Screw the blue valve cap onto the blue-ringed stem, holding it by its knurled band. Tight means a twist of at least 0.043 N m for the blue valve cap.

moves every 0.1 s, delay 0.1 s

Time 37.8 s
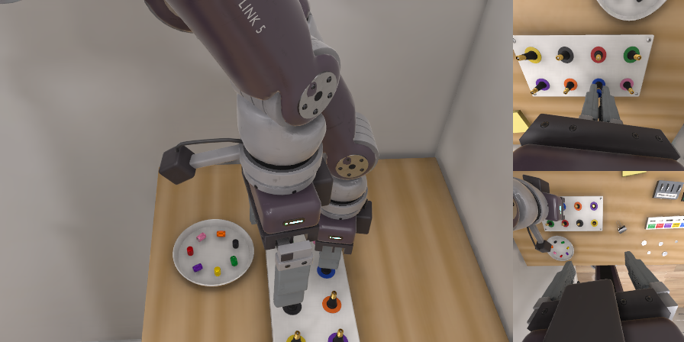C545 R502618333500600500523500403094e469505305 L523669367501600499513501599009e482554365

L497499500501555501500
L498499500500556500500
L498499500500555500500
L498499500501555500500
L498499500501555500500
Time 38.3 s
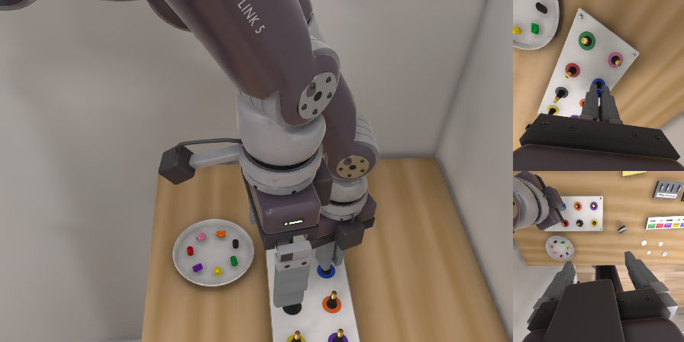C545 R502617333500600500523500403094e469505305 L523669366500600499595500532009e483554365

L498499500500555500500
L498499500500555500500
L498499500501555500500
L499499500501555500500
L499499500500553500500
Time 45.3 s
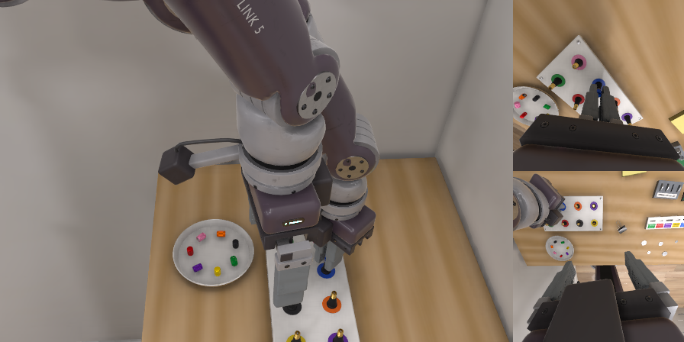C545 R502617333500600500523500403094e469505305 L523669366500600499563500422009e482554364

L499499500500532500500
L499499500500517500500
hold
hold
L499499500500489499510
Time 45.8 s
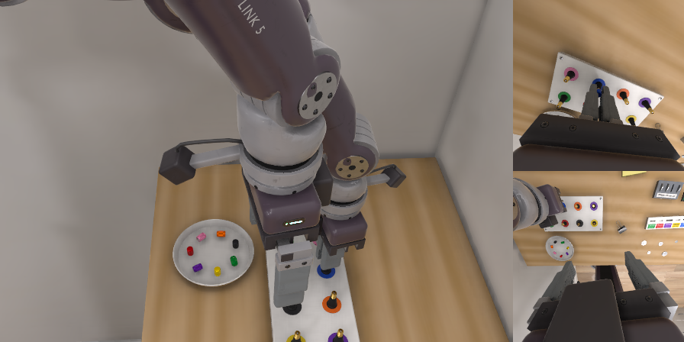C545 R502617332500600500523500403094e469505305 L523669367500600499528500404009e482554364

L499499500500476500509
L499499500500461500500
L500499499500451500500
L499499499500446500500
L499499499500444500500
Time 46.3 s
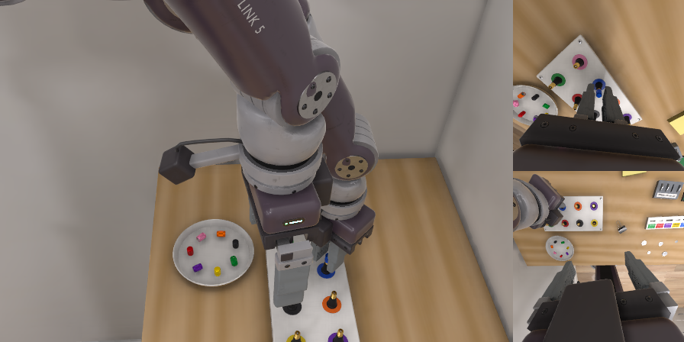C545 R502617333500600500523500403094e469505305 L523669367500600499578500438018e482554365

L499499500500444500500
L500499500500445500500
L499499500500445500500
L499499499500445501500
L499499499500445501500
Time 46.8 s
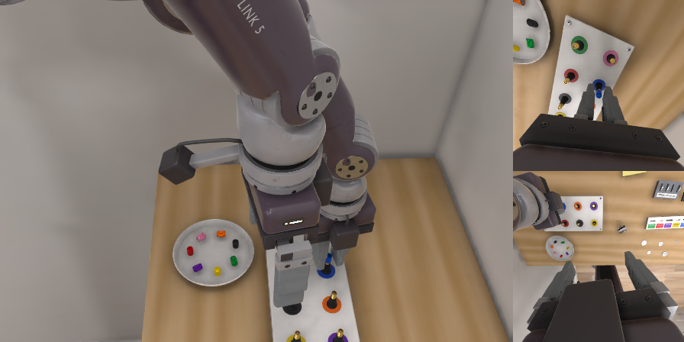C545 R502617333500600500523500403094e469505305 L523669367500600499597500525018e482554364

L499499500500445500500
L499499500500445500500e503500500
L499499499500445500500
L499499499500445500500
L499499500500444500500
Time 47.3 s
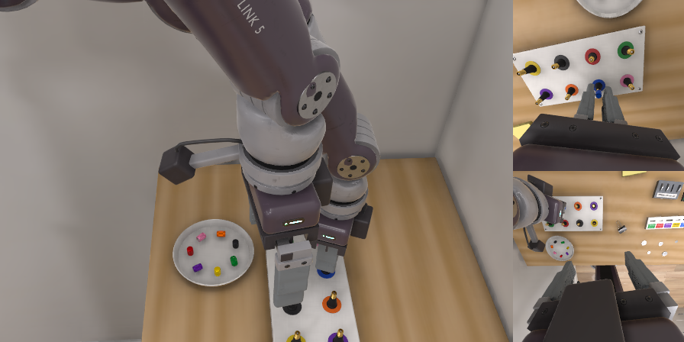C545 R502617333500600500523500403094e469505305 L523669366499600499520501598018e483554365

L499499500500445500500
L499499499500445500500
L499498499500445500500
L499499500500445500500
L499499500500445500500
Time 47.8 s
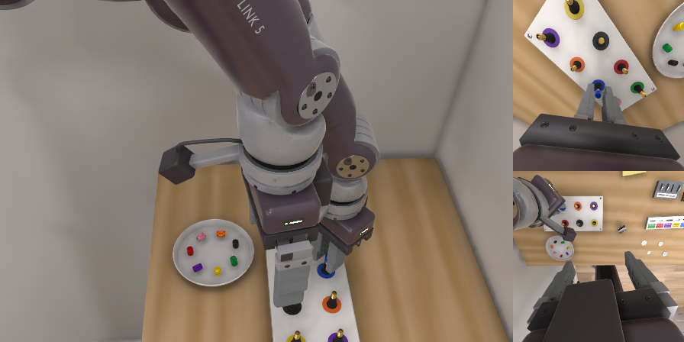C545 R502617333500600500523500403094e469505305 L523669366499600499427500568018e482554365

L499499499500445500500
L500499499500445500500
L499499500500446500500
L499499500500445500500
L499499500500445499500
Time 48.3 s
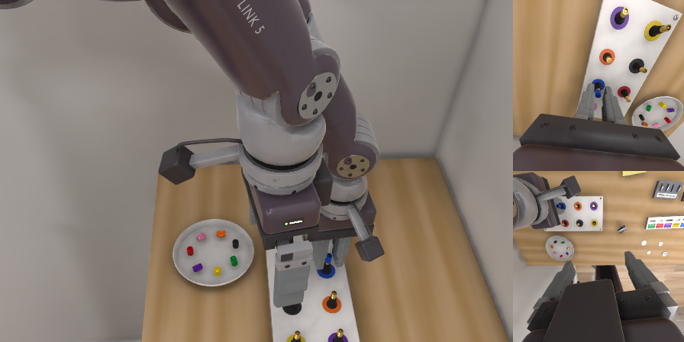C545 R502617333500600500523500403094e469505305 L523669367500600499403499474018e482554365

L499499499500445500500
L499499499500447500500
L499499500500456500500
L499499500500470500482
L499499500501494500500
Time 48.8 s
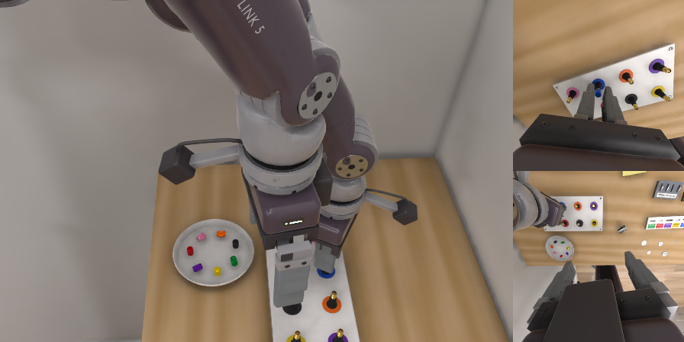C545 R502617333500600500523500403094e469505305 L523669367500600499460499408016e482554365

L499499499501518500500
L499499499500537500500
L499499499500549500500
L499499499500555500500
L499499499500555500500
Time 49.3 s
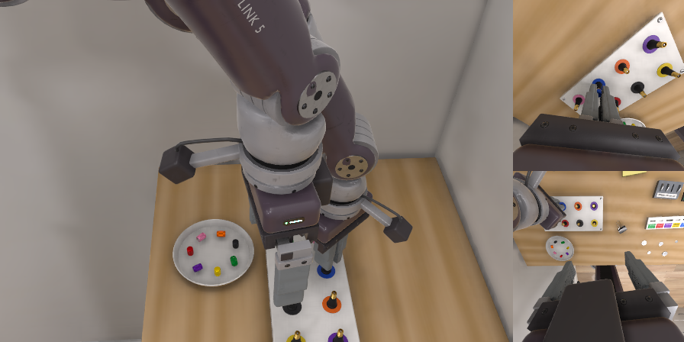C545 R502618333500600500523500403094e469505305 L523669367500600500420500440009e482554365

L499499499499555500500
L499499499499555500500
L498499499500555500500
L498499499500555500500
L498499499500555500500
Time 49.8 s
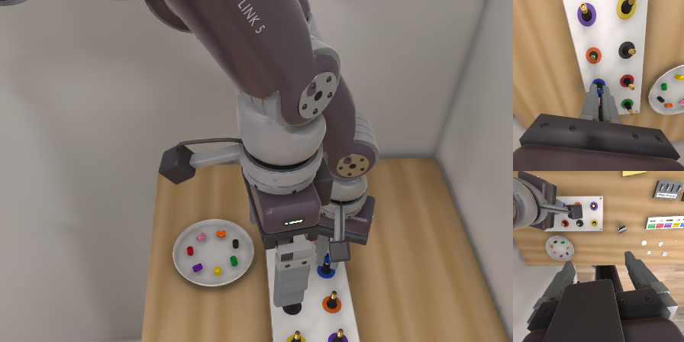C545 R502618333500600500523500403094e469505305 L523669367500600499407500537009e482554365

L498499499500555500500
L498499499500556500500
L498499499500555500500
L498499499500555500500
L497499499501555500500
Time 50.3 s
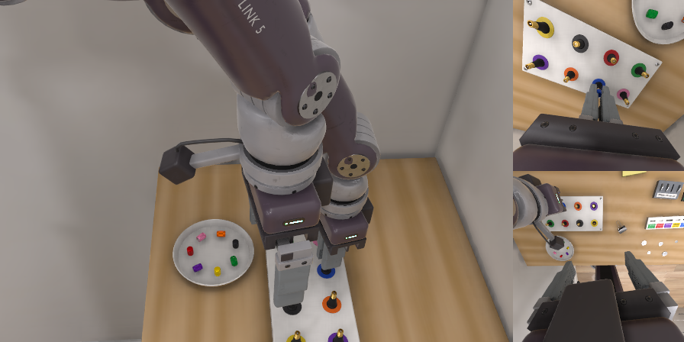C545 R502617333500600500523500403094e469505305 L523669367500600499482501598009e482554365

L497500499501555500500
L497500500500555501500e503501500
L497500500500556501500
L498500500500555500500
L498500500500555500500
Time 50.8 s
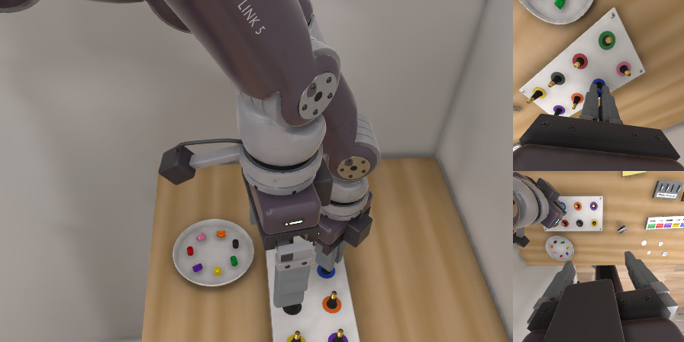C545 R502618332500600500523500403094e469505305 L523669366500600499575501566009e483554364

L498500500500555500500
L498500500501555500500
L498500500501555500500
L498500500500555500500
L498500500500555500500
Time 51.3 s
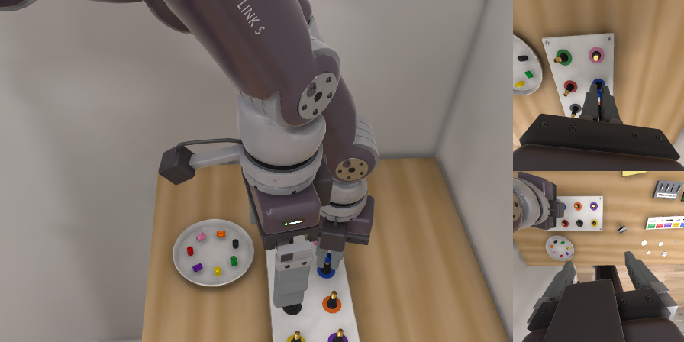C545 R502617332500600500523500403094e469505305 L523669366500600500596500472009e483554364

L499500500500555500500
L499500500500553500500
L499500500500544500500
L499500500501532500500
L499500500500517500500
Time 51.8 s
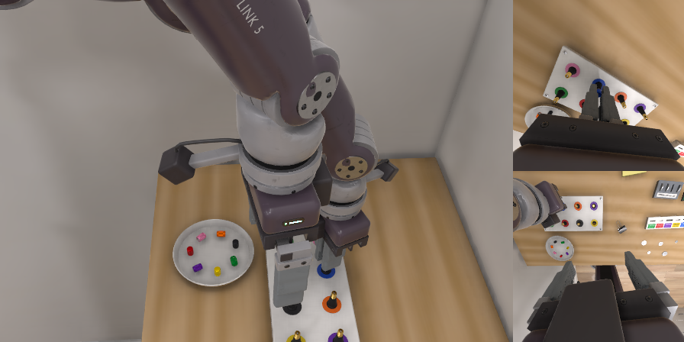C545 R502617333500600500523500403094e469505305 L523669367500600499537499407009e482554364

L499500500500506500500
hold
hold
L499500500500488500510
L499500500500475500509
